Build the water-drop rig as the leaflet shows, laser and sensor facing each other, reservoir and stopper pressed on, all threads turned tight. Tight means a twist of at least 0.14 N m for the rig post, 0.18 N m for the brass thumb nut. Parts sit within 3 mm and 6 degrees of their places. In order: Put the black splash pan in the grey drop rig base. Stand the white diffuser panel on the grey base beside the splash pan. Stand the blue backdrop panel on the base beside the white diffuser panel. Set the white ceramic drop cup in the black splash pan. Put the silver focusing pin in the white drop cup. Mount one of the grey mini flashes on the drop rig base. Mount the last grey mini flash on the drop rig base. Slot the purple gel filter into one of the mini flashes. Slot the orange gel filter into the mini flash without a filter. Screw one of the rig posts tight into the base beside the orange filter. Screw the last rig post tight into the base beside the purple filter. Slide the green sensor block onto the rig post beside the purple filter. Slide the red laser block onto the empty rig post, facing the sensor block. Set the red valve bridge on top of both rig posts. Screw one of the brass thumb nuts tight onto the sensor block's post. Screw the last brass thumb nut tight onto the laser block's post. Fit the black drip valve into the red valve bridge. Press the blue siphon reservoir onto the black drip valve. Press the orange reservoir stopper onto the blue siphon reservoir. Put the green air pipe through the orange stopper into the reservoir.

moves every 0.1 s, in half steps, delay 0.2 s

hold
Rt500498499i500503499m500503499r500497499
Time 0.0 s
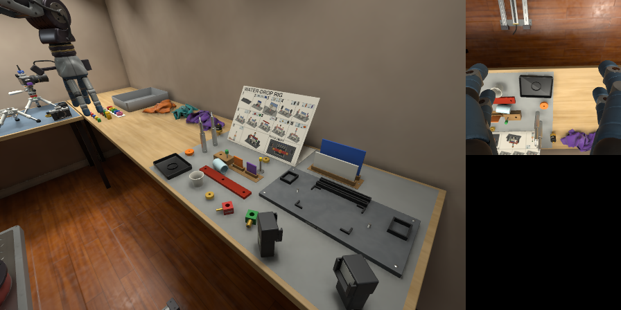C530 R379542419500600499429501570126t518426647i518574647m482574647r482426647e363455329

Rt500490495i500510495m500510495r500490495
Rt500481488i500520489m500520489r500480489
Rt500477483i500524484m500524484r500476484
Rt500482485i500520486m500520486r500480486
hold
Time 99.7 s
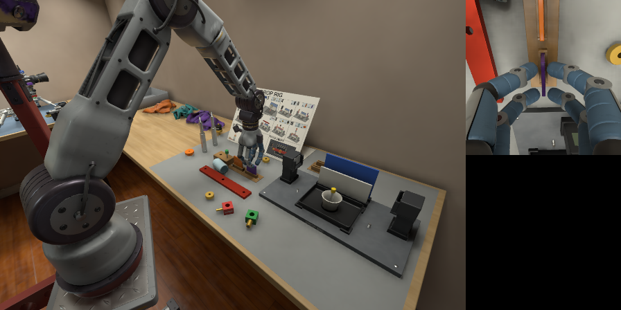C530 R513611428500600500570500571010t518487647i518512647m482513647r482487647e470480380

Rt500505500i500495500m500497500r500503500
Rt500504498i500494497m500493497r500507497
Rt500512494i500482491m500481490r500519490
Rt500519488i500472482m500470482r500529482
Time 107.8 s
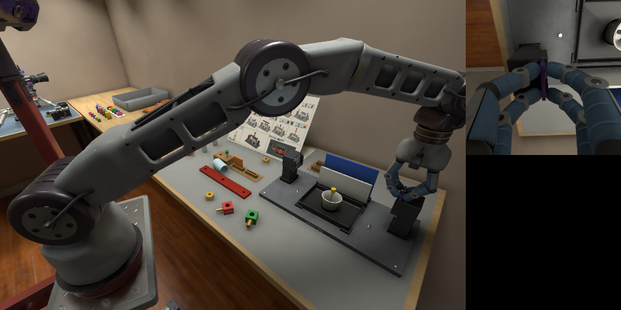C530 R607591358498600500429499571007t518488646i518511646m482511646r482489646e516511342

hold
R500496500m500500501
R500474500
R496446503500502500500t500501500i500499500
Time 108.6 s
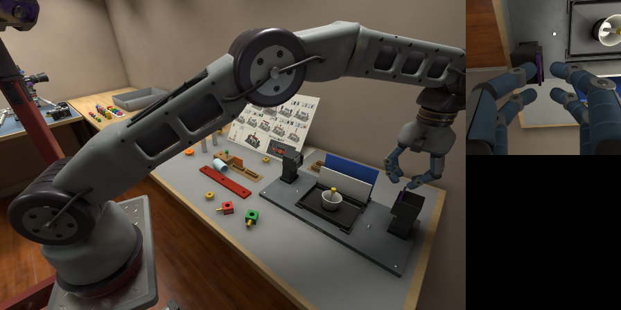C530 R603577361498600500434499575010t518487646i518513645m482513645r482486645e512504343

R400510580500542500500t500495502i500505503m500506503r500496503
R398516579500544500500i500503501r500497501
R398518579500542500500
R400518580500542500500
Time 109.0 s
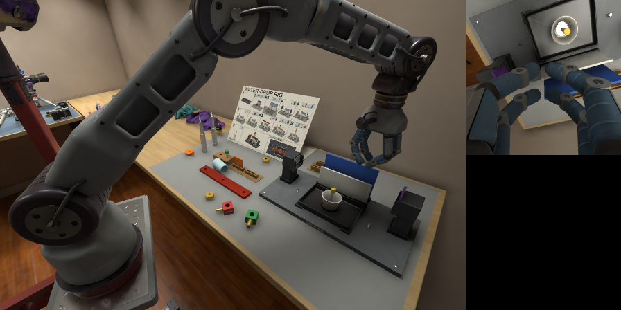C530 R583577376499600499458500591010t518486646i518513646m482513646r482487646e497487349

R400518580502542501500i500501500
R400518580502542501500
R397516580502544501500
R399518581500544500500
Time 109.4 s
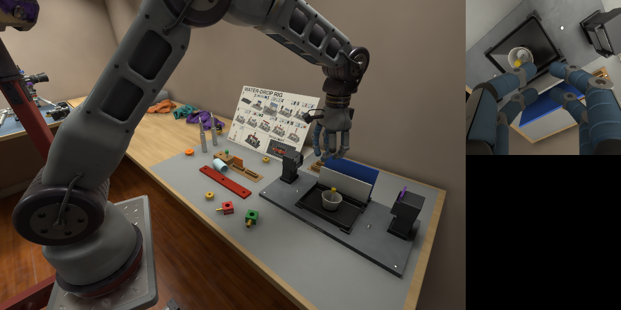C530 R562581393499600500487500599014t518485647i518515646m482515647r482485646e485478356

R400518580500542500500
R400518580502542501500
R398516579502544501500
R398518579502544501500
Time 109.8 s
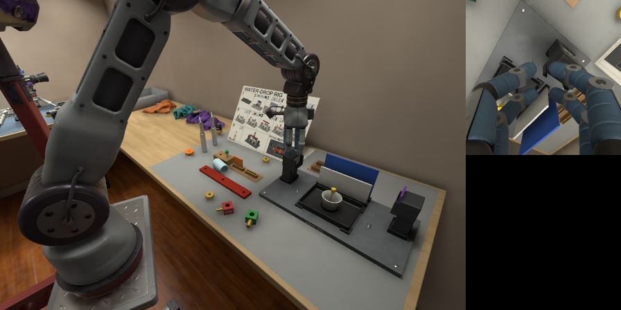C530 R541584410500600500518500598014t518485647i518515646m482515647r482485646e474473363

R400518580500542500500
R400518580500542500500
R398518579502542501500
R402522576502542501500
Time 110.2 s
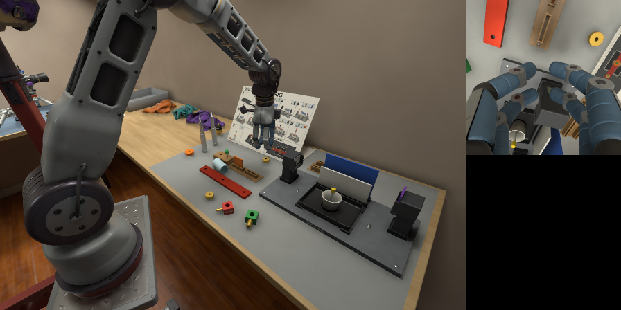C530 R519588427501600499547500588014t518485647i518515646m482515647r482485646e465471370

R415544567502536501500
R433566554501530503500
R462570530
R487558512502506501500
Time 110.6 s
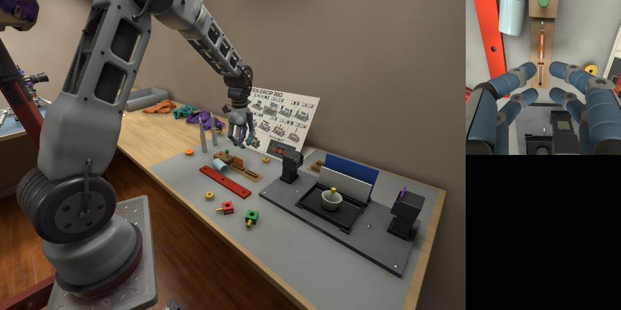C530 R501597440500600500569500573014t518485647i518515646m482515647r482485646e459474380

R500534500
R500514500
hold
hold
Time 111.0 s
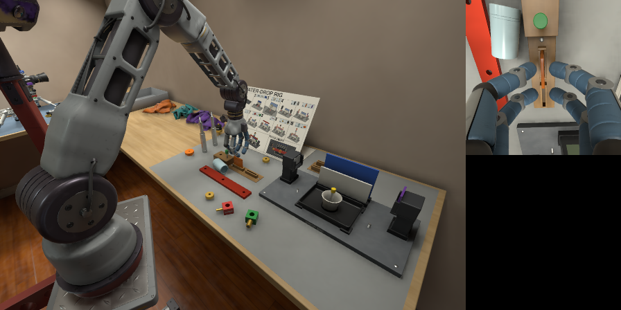C530 R499605442500600500571500571014t518485647i518515646m482515647r482485646e461478384

hold
hold
R501512498
R501526498
R501532498
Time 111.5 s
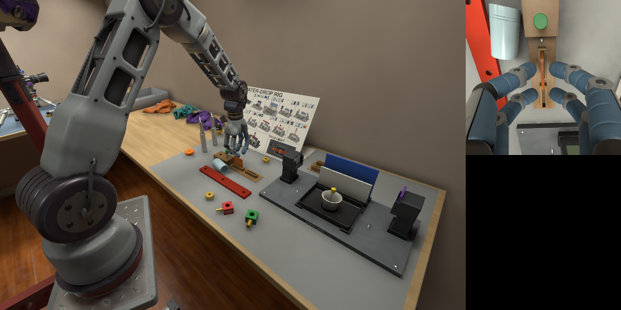C530 R499606442500600500571500571014t518485647i518515646m482515647r482485646e461478384

R501528498t500503500i500499500m500498500r500501500
R501520498t500506500i500495500m500494500r500505500
R500512500
Rt500506500i500495500m500494500r500505500
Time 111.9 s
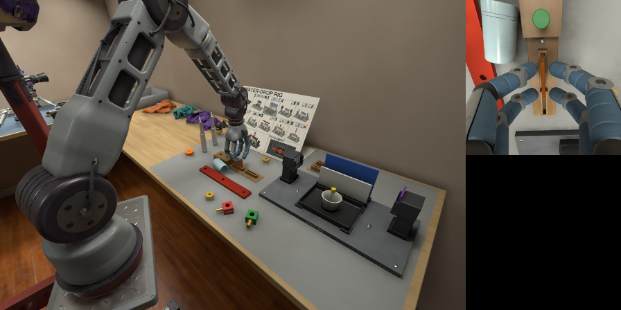C530 R500612441500600500571500571010t518487647i518514647m482514647r482486646e463481386

Rt500506500i500495500m500494500r500505500
Rt500501500i500495500m500494500r500505500
Rt500502499i500499500m500498499r500501500
Rt500510495i500487494m500486493r500512494
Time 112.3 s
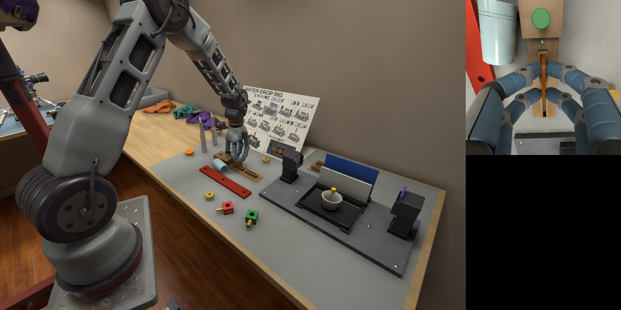C530 R499612442500600500571500571002t518492648i518510647m482509648r482491647e463481387

Rt500519490i500477487m500476486r500524487
Rt500524486i500469480m500468479r500531480
Rm500469480r500530481
hold
Rr500529482
R500496500
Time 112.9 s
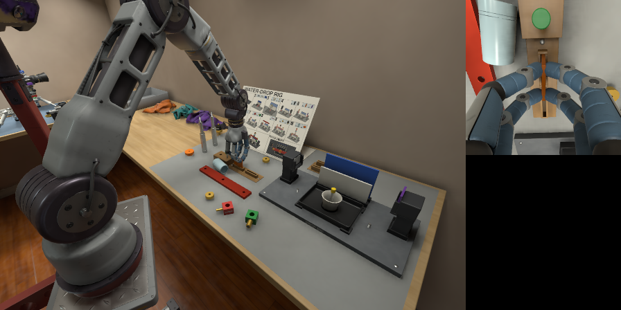C530 R499612442500600500570500571000t518494646i518508646m482507646r482492646e463481387

R500480500
R503458499500502500500
R509432496498508499500
R521418488497518501500
R552420472496542503500
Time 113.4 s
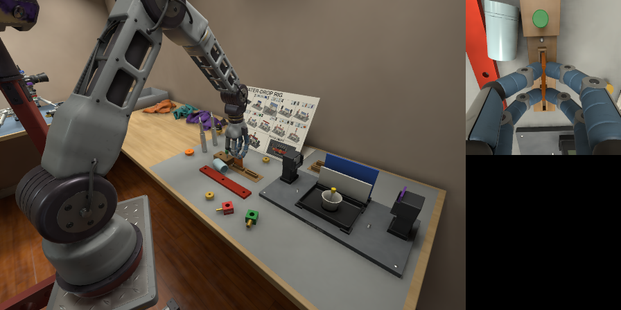C530 R500604441500600500572500569000t518494646i518508646m482507646r482492646e461477383

R582432456496566504500
R599440445494580504500
R602442444493582501500
R604444445493582501500
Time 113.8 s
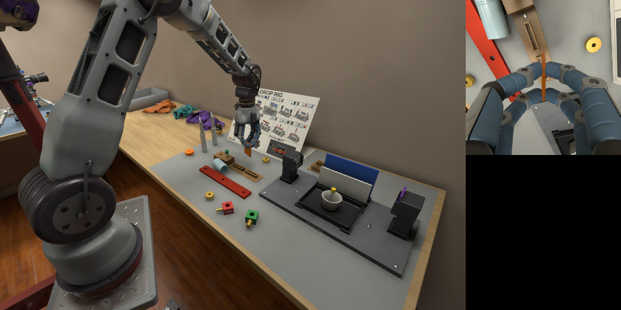C530 R515589433497600497594503534000t518494646i518508646m482507646r482492646e465474375

R603444446491584500500
R602446444491584500500
R601450445489582499500
R598466446490578497500
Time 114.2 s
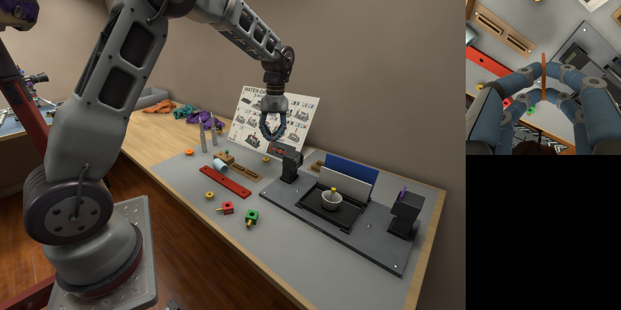C530 R537577422494600494596504474000t518494646i518508646m482507646r482492646e474476369

R588490454490570497500
R553520471495544497500
R518540491496516498500
R500532500
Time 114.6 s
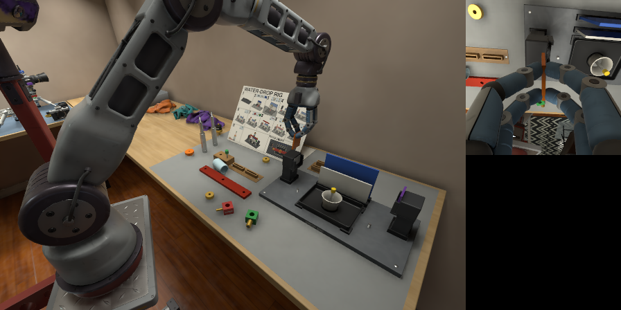C530 R554574412492599491574500432000t518494646i518508646m482507646r482492646e484482367

R501516503
hold
hold
hold
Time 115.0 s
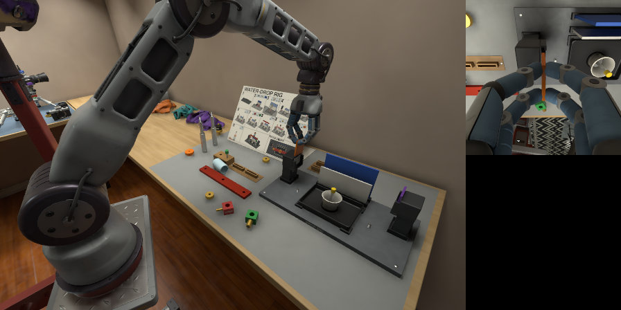C530 R554579412492599490573499432000t518494646i518508646m482507646r482492646e485484368

hold
R501504498
R501508498500498500500
R501510498
R500510500
R497510501
